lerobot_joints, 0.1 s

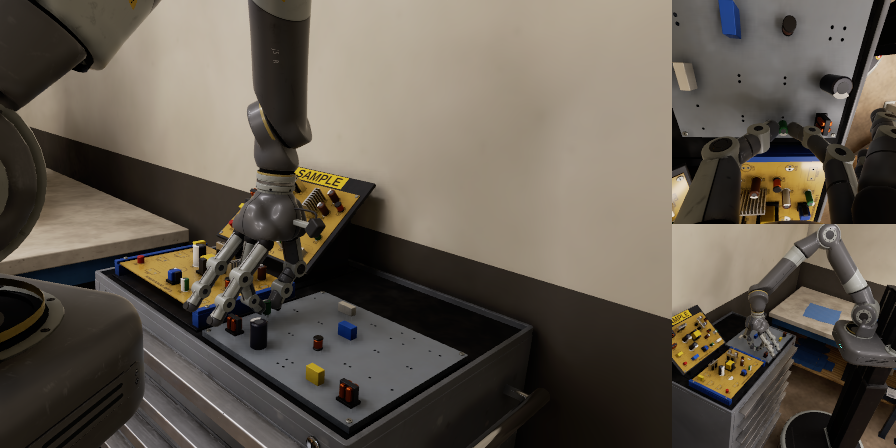R joints 29 38 30 110 -38 49 -148, 553 -28 38, -6 3 -100, -87 48 7, 9, tips 0 -18 175, 30 115 165, 0 14 178, -30 117 164. Torso joints 899. Base. Camera -177 -329 378, 93 25 -26, 27 -96 5
{"j1.pos": 28.8, "j2.pos": 38.1, "j3.pos": 30.3, "j4.pos": 110.3, "j5.pos": -38.0, "j6.pos": 49.0, "j7.pos": -147.8, "grip.pos": 6, "thumb_x.pos": 0.0, "thumb_y.pos": -18.0, "thumb_z.pos": 175.3, "index_x.pos": 30.3, "index_y.pos": 114.9, "index_z.pos": 164.9, "middle_x.pos": 0.0, "middle_y.pos": 13.8, "middle_z.pos": 177.7, "ring_x.pos": -30.3, "ring_y.pos": 116.6, "ring_z.pos": 163.8, "t1.pos": 898.7, "forward.pos": 0.0, "left.pos": 0.0, "turn_left.pos": 0.0}

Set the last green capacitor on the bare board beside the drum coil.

{"j1.pos": 27.9, "j2.pos": 36.2, "j3.pos": 31.7, "j4.pos": 109.2, "j5.pos": -37.2, "j6.pos": 52.5, "j7.pos": -148.4, "grip.pos": 0, "thumb_x.pos": 0.0, "thumb_y.pos": -9.8, "thumb_z.pos": 172.2, "index_x.pos": 30.3, "index_y.pos": 106.9, "index_z.pos": 169.9, "middle_x.pos": 0.0, "middle_y.pos": 2.2, "middle_z.pos": 172.7, "ring_x.pos": -30.3, "ring_y.pos": 108.6, "ring_z.pos": 169.8, "t1.pos": 898.7, "forward.pos": 0.0, "left.pos": 0.0, "turn_left.pos": 0.0}
